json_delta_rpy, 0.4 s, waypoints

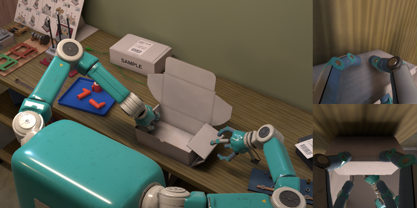R 484 -208 95, -1 80 -59, -71 42 57, 60, tips 0 -36 123, 37 0 123, 0 37 123, -37 0 123. L 499 108 43, 57 4 -82, 56 71 42, 19, tips 0 17 124, 17 0 124, 0 -15 124, -17 0 123. Base. Camera -624 -695 1296, 63 43 -64, 56 -83 -1

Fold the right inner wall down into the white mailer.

{"right": {"position": {"x": 0.2, "y": 17.1, "z": -11.5}, "rotation": {"roll": 4.8, "pitch": 0.0, "yaw": 0.0}, "thumb": {"thumb_x": 0.0, "thumb_y": 0.2, "thumb_z": 0.2}, "index": {"index_x": -0.1, "index_y": 0.0, "index_z": 0.0}, "middle": {"middle_x": 0.0, "middle_y": 0.5, "middle_z": -0.1}, "ring": {"ring_x": 0.5, "ring_y": 0.0, "ring_z": 0.0}}, "left": {"position": {"x": -0.4, "y": -1.0, "z": -12.3}, "rotation": {"roll": 0.2, "pitch": -0.4, "yaw": 0.0}, "grip": 0.11, "thumb": {"thumb_x": 0.0, "thumb_y": 0.1, "thumb_z": -0.4}, "index": {"index_x": 0.9, "index_y": 0.0, "index_z": -1.3}, "middle": {"middle_x": 0.0, "middle_y": 3.7, "middle_z": -0.8}, "ring": {"ring_x": 7.8, "ring_y": 0.0, "ring_z": -0.9}}}
